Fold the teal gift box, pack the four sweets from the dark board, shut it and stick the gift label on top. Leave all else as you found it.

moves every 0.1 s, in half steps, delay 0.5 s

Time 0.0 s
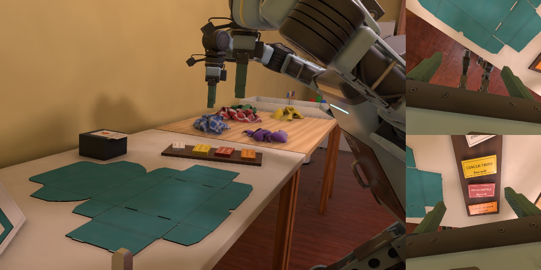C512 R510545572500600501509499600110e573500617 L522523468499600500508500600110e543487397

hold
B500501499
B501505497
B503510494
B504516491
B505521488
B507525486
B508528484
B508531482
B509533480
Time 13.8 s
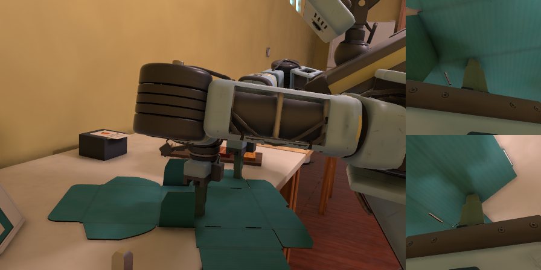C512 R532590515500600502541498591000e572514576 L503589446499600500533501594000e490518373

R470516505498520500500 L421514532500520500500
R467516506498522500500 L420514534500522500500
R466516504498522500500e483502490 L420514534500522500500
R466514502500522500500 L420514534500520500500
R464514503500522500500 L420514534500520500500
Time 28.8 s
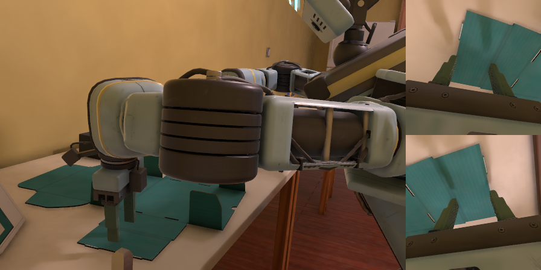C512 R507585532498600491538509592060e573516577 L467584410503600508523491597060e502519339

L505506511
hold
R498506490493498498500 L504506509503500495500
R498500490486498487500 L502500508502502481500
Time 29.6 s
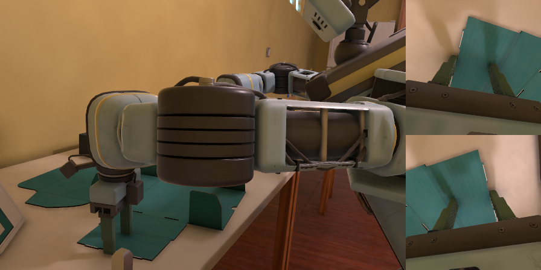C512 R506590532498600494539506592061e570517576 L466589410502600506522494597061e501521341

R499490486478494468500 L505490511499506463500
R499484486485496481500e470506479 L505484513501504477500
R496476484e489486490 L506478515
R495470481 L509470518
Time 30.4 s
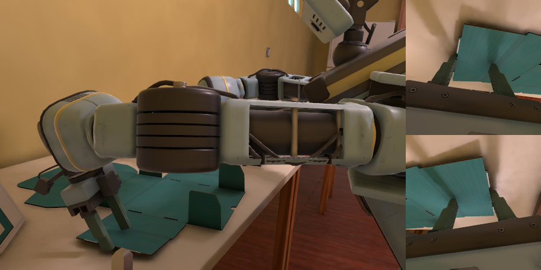C512 R506588532536590474538512592061e559522569 L466587410544590500524488596061e494523356

R491478465496500501500 L513478536504500499500
R495488470502492500500 L513488530499508502500
R500494475508486498500 L514494521493514506500
R498502476514490497500 L514502523487512507500
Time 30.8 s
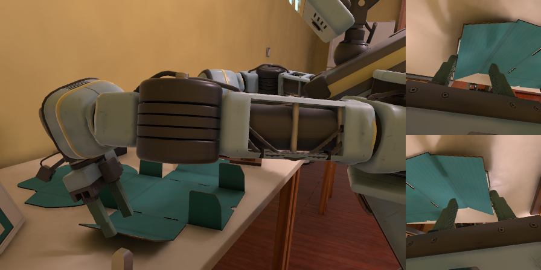C512 R506582530536590474537512592061e558518568 L466581412544590500524488596061e494520357

R496510474517496496500 L512510524483504506500
R495508481512500497500 L507508519
R498504492504500499500 L504504509496500501500
R500500498
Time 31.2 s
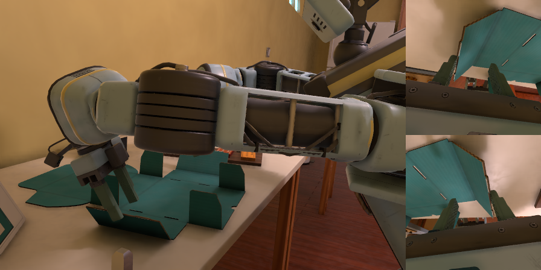C512 R504577524537590476535511593060e555516565 L468576417544590498526489596060e493518361

R500500498500500500460 L502500501500500500460
R500500498500500500460 L500500502502500500460
R500500498500500500460 L500500502502500500460
R500502498500500500460 L502502501500500500460
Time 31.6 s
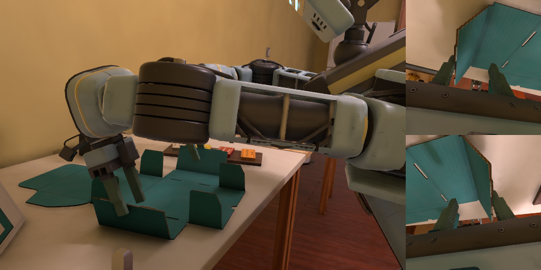C512 R504578520540591487531500595060e550515560 L470576421540591487531500595060e492517367

R500502500500500500472 L502502501
L500500502
hold
hold
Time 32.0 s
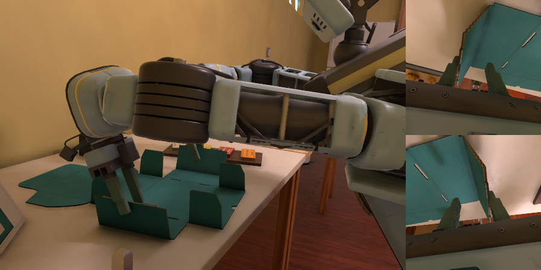C512 R503578520540591487531500595043e550515560 L470577421540591487531501595040e492517367

R499496494 L501498504
R498482492496500501500 L501482506
R497464488 L504462509
R495448481e498472490 L507448519
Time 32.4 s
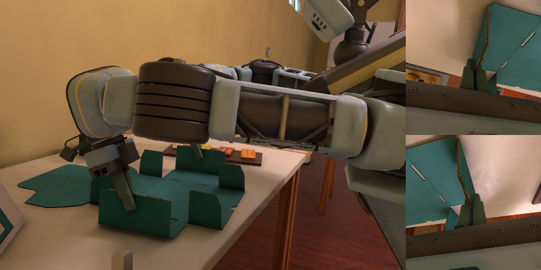C512 R504578521540591488531499595002e550515560 L470577421540591486531501595002e492517367

R491442471e491466482 L509442529
R488442458 L514442542e499470529
R483448447 L517448553e500470535
R480458435 L522458563e498476544
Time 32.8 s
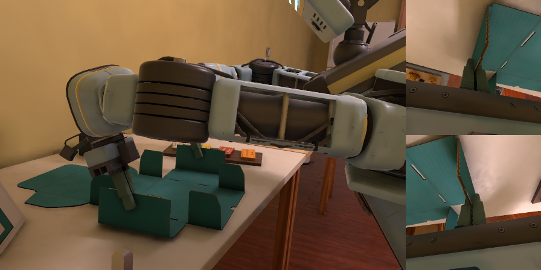C512 R503577521541591488531498595002e550514560 L470575421539591485531502595002e492516367

R479474431 L523472568
R479490431 L524488570
R480502437 L520500563
R488508460 L512506538
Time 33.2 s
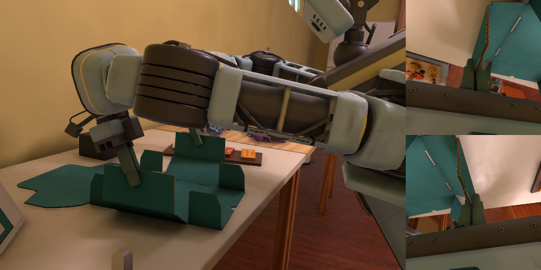C512 R502565516541591489531498595002e549508556 L472564426539591485531502595002e492511370

R498508490 L502506510
R510506531 L491504471
R519510561500500500540 L479508441502500500540
R521520569500500500540 L477518432502500500540e501504446
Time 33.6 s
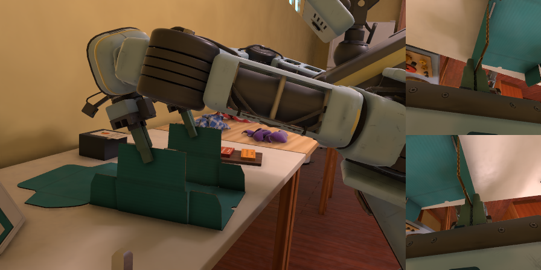C512 R498558502540591488531498595002e543505547 L476557439539591485531502595002e491507381

R518524557500500500540 L479522441500500500540
R511502536 L487500464
R506480515 L496480484
R501456504e505474497 L499456496500500500500e506474501
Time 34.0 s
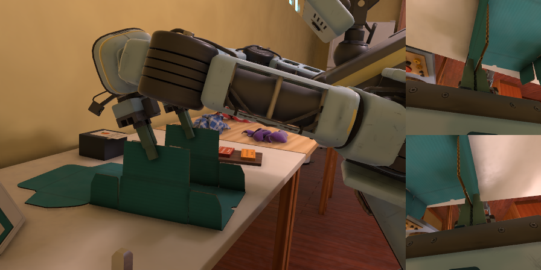C512 R496558498540591487531500595002e542506545 L477557443540591486531501595002e491508382

R500446500e504468493 L500446500e510458508
R500462500 L500462500e508464508
R500486500 L500486500e503488503
hold
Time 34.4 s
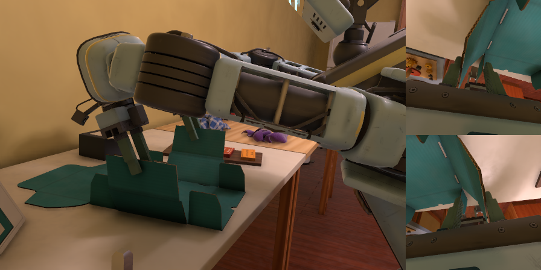C512 R501561512540591487531500595042e547507554 L473560430540591487531500595045e492509373

hold
hold
hold
hold
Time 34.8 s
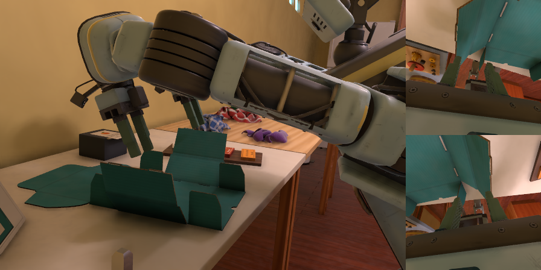C512 R501552512540591487531500595045e548502553 L473550429540591487531500595045e493502373

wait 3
R495500487496486507526 L514502499501500504500
R489500474491472513500 L527504500502500508500
R489500466489468515500 L531504501504500507500
R487500464490468517500 L531504501504500507500
R487500466488468517500 L531504501502500508500
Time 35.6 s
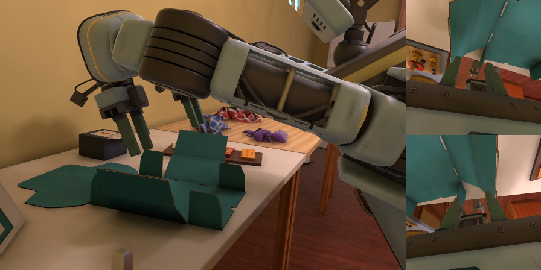C512 R501552512540591487531499595045e548502553 L473550429540591487531500595045e493502373

R487500466488468517500 L532502503502500508500
R487502466489468515500e493498489 L530502503504500507500
R486506466492468516510 L531502501504500507500
R487512466494468516500 L531504501502500508500e509490479
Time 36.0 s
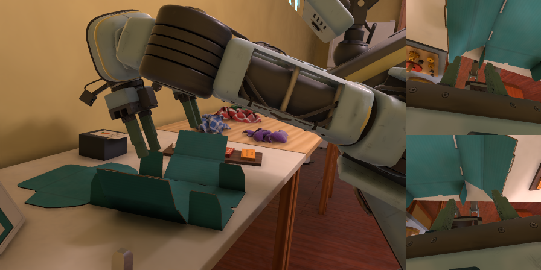C512 R499552509536592488518505598067e547503552 L477551429537592488531500595045e494501369

R488518468494468516500 L532504503502500510500e509486485
R488522470494468516500 L530504503502500510500
R488526470496466516500 L529504501504500507500
R488528468496466517500 L529508499504500507500
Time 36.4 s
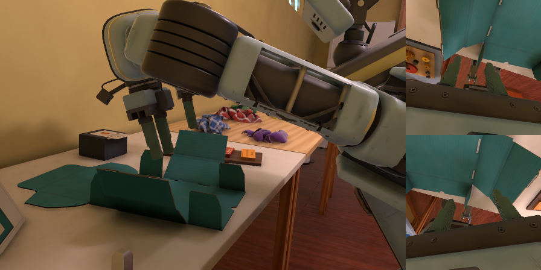C512 R496552500527596488490515598071e546503550 L484552430531595490531500595045e496500365

R487526466496468517500 L527514500502500510500
R488526468496468516500 L525518500502500510500
R488528468496468516500 L522520499504500509500
R488530470496466516500e492512492 L522520497505500511500
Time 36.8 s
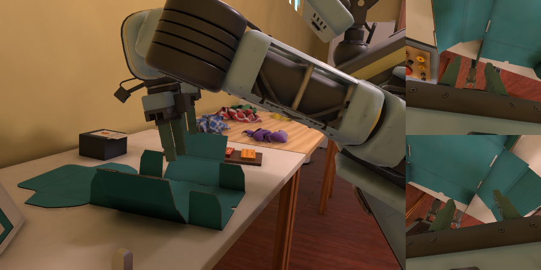C512 R494554494519598489468517593071e544505548 L490552430524597492531500595045e497498361

R491534471496466516500e492514494 L522520499503500512500
R492544475497466513500e490520494 L522520499503500512500
R493550479499466511500 L522522499504500509500
R493552481500464510500 L522522497504500509500e504498493
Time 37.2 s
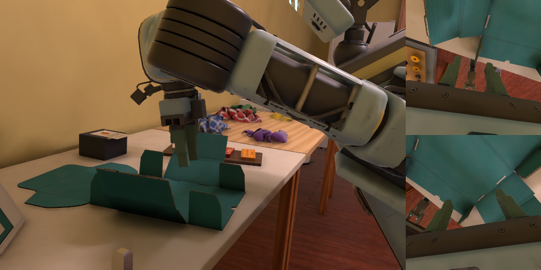C512 R491560487509599489443514581081e542508546 L496555430518598494531500595045e498498358

R494554483500464510500 L522520499503500512500
R494556485500470508500 L524520498503500512500
R495554489500476508500 L524522498505500511500
R496550493501484506500 L522522497505500511500
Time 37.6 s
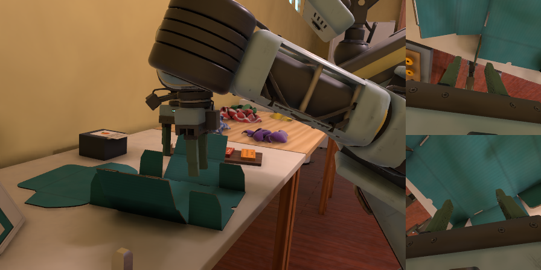C512 R489569480501599487421509561081e540512545 L502560430508600497531500595045e499498356

R499548496500492502500 L520518499502500510500
R498546499500496500500 L512512499501500506500
R498542500 L504504501
R500534500500500500500
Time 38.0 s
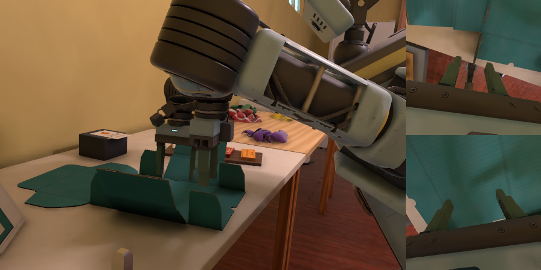C512 R488580476497599487408503539081e538519543 L507564430500600500531500595045e500498355

Re500508500
hold
hold
hold
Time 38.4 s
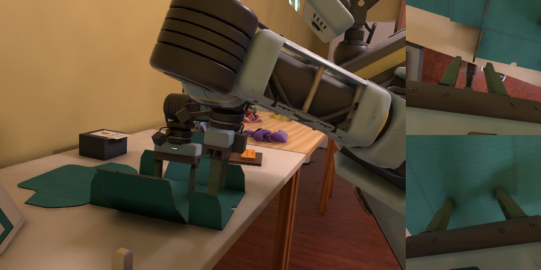C512 R487590475496599487405500531080e537525542 L511568429493600502531500595045e499498355

hold
L494502499
hold
hold
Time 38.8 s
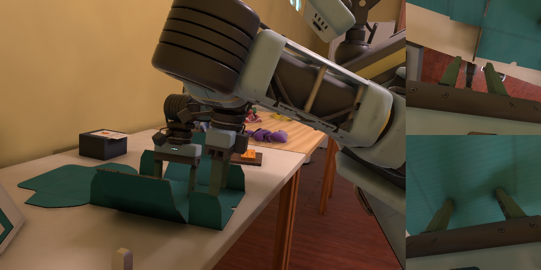C512 R487590475496599487405500531080e537524542 L511568429493600502531500595045e499498355

hold
L495530503
L493558504e487522514
L493570504
L495562503
L496540501
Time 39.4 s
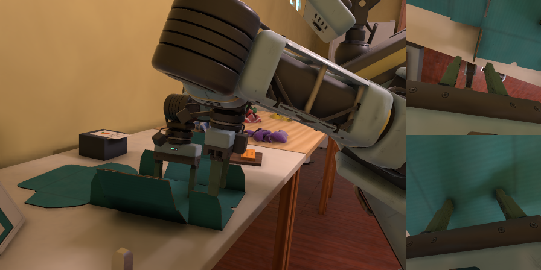C512 R487590475496599487405500531080e537524542 L511568429493600502531500595045e499499355

L496514501
L496502501
L496502501500500500460
L496502501500500500460
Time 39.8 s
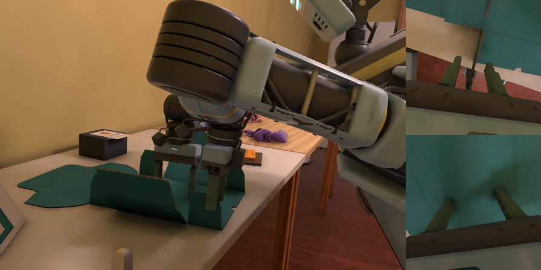C512 R487590475496599487405500531080e537524542 L510577430493600502531500595045e497503357

L498500500500500500460
L498500500500500500471
hold
hold
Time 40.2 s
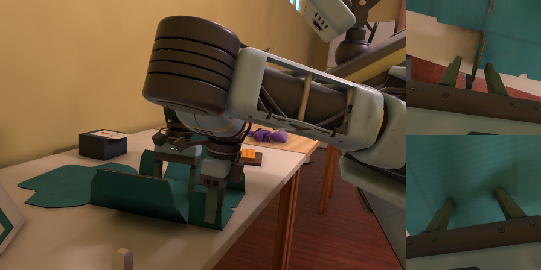C512 R487590475496599487405500531080e537524542 L510582430493600502531500595045e496506358

L493500498498498499500
L484486502496498493500
L473470507495498487500
L462460513495498489500
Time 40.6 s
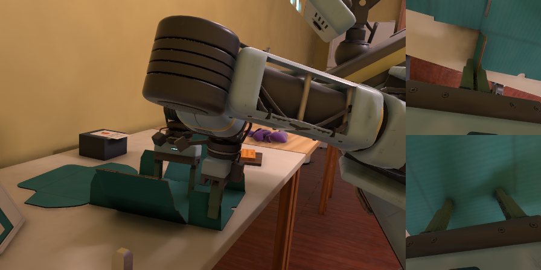C512 R487590475496599487405500531080e537524542 L510582431493600503531500595003e496506358

L456458521499498494500e503478512
L447462527501498496500
L440468531501496496500
L436476532501494496500
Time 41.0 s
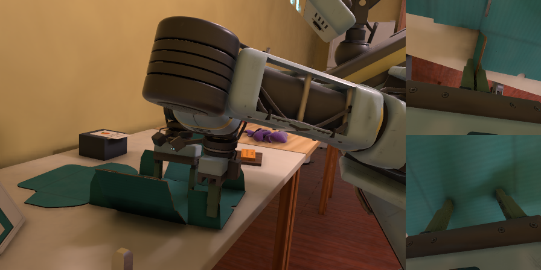C512 R487590475496599487405500531080e537524542 L510582430497600502531500595002e496506358

L435484530502494493500
L437492530502494493500
L437500530501492496500
L442510531499492496500e491506539
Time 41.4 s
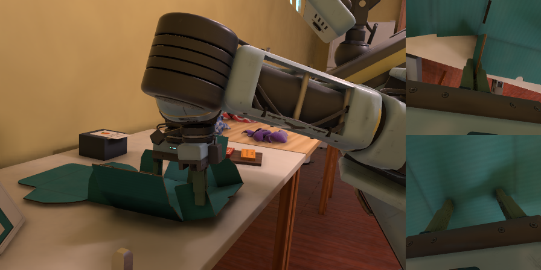C512 R486589475495599487406500533080e537524542 L502576432512599495533501594003e495505361

L445522528500492498510
L460520522
hold
L496502501
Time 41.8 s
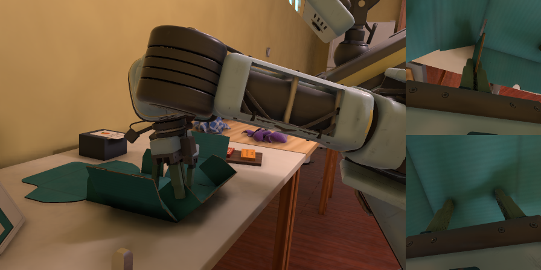C512 R486590475495599487405500532079e537524542 L492575436523597491534500594004e493507366

L492500500500498502530
L457500511501500504500
L421498524504500509500
L406496527505500511500
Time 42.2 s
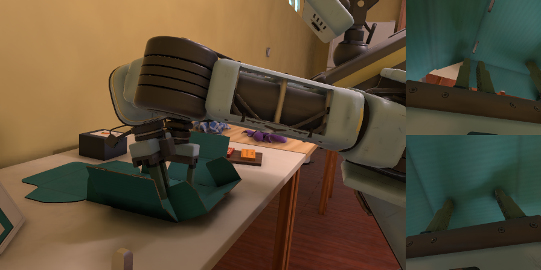C512 R486590475495599487405500531079e537524542 L484577440528596490532500595014e491510374

L401496526503500512500
L404502528502500510500e498508560
L404508530504500509500e501512570
L411512530505500511500e503518569
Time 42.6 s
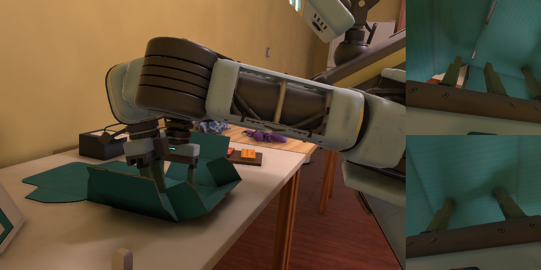C512 R486590475495599487405500531079e537524542 L478577441524597492531500595044e491510375

L418516528503500512500e504528575
L441514521
L472506511
hold
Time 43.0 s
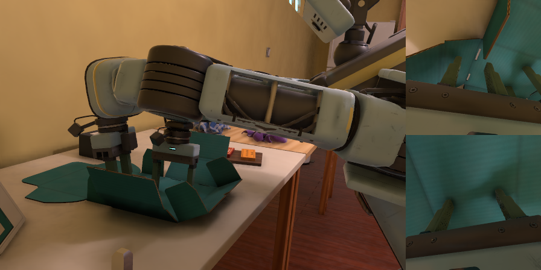C512 R486590475495599487405500531079e537524542 L457577447518598494531500595044e490513386

hold
hold
hold
L500500500
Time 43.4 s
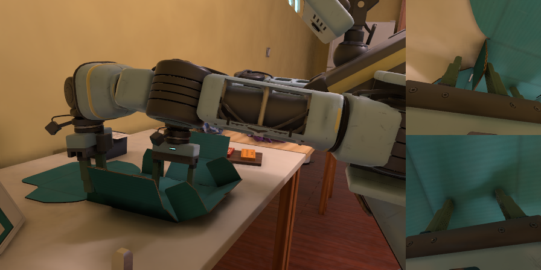C512 R486590475495599487405500531079e537524542 L443579452512599496530500595044e491518401

hold
hold
L497504503500502500500
L487514515500508500500
L478524528500514500500
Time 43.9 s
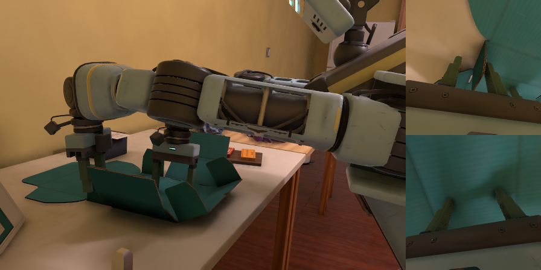C512 R486590475495599487405500531079e537524542 L443579452512599496530500595044e492518402

L483520523500512500500
L492508508
hold
L498502500500500500460
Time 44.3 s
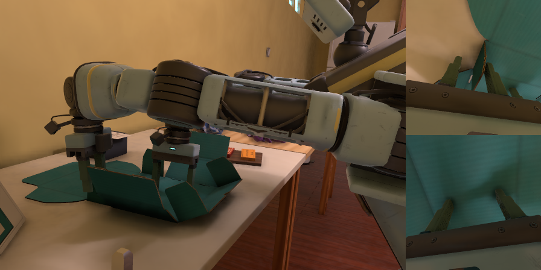C512 R486590475495599487405500531079e537524542 L442580453512599496532500595044e492518402

L498502500500500500460
L498502500500500500466
hold
hold
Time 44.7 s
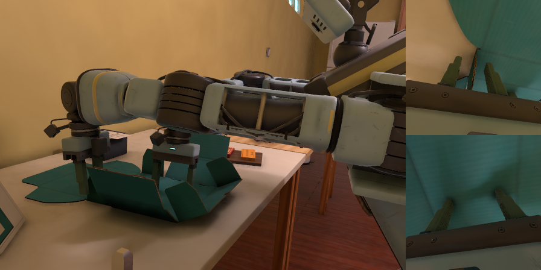C512 R486590475495599487405500531079e537524542 L440583456512599495538500593044e494523412

hold
L497500497
L503490495501498506500
L512478491503498512500
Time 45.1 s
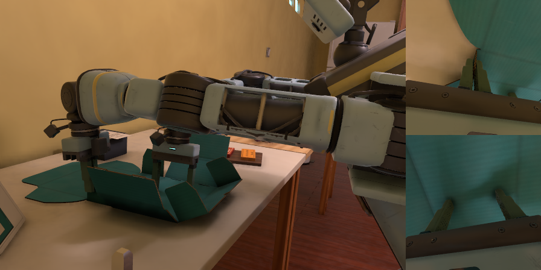C512 R486590475495599487405500531079e537524542 L440583457512599495538500593003e494523413

L521468486505500511500
L530460487505502511500
L540458488504502509500
L550464486504502507500
L554474487506502507500
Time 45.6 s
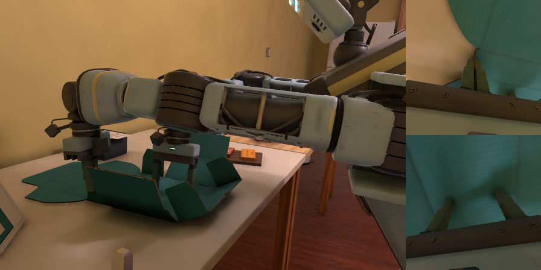C512 R486590475495599487405500531079e537524542 L440582456509599496538500593002e493521409

L556482486504504507500
L560490485504506507500
L560498485504506507500
L558510486502506508500e509484461
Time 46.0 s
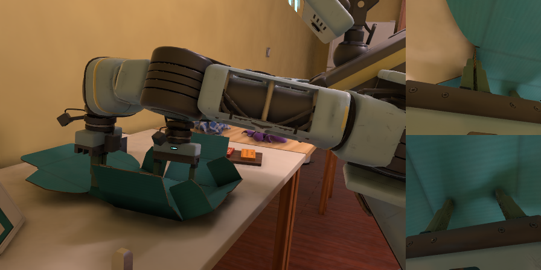C512 R487589474496599487404500528080e537524542 L445577453494600501536501593003e491512390

L558522486501506506500e507488471
L553532489499506502500
L536538495
L518538500
